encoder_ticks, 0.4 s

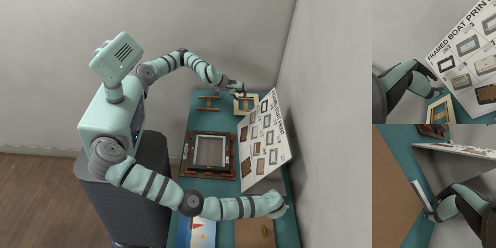R joints 67 28 -51 35 119 -63 -80, 666 -151 10, 39 -1 -92, 0 100 -1, 13, tips 13 21 105, 13 57 105, 6 36 62. L joints 49 72 -35 129 64 -100 103, 511 277 223, 34 6 -94, -92 -19 -34, 12, tips 13 -22 104, 12 -57 106, 5 -36 62. Torso joints 281. Base. Camera 404 -717 1017, -12 70 -70, 99 12 -4
2815,2368,1465,2449,3405,1328,1139,13,13,21,105,13,57,105,6,36,62,2605,2870,1653,3513,2776,905,3225,12,13,-22,104,12,-57,106,5,-36,62,281,0,0,2048

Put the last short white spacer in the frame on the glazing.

2814,2359,1468,2433,3404,1330,1126,13,13,21,105,12,56,105,6,37,62,2605,2870,1653,3513,2776,906,3225,12,13,-22,105,12,-56,106,5,-36,62,281,0,0,2048
